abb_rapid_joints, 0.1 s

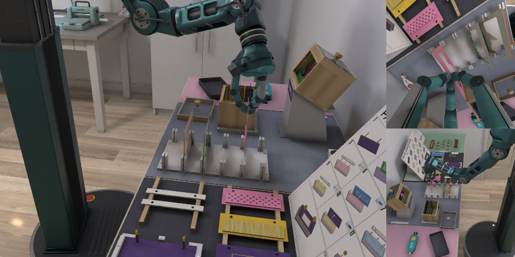R joints 28 29 79 -27 -78 -139, 508 -284 171, 1 -1 -100, -33 94 -1, 0, tips 0 -7 152, 8 5 152, -6 3 152. Torso joints 779. Base. Camera 331 -1049 535, 4 87 -49, 100 -3 3
MoveAbsJ [28.1,29.2,79.4,-26.8,-77.6,-138.8], vmax, fine, tool0;
g_MoveTo 0.0;
Set_thumb [0.0,-6.9,151.7];
Set_index [8.1,4.7,152.3];
Set_middle [-5.7,3.3,152.1];
Set_torso [778.7];
Set_base [0.0,0.0,0.0];

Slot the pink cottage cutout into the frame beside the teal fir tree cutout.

MoveAbsJ [25.8,30.4,86.6,-27.3,-86.3,-141.0], vmax, fine, tool0;
g_MoveTo 11.2;
Set_thumb [0.0,7.6,143.1];
Set_index [-14.1,-7.9,136.9];
Set_middle [15.4,-9.2,136.8];
